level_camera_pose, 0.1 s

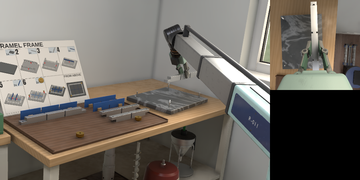R 264 355 1689, 36 82 44, 77 0 -64, 20. Base. Camera 521, 2 26 97, 100 -9 0
R566589672536582544577500436020 B500500500

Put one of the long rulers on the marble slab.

R572589677536582544577500436000
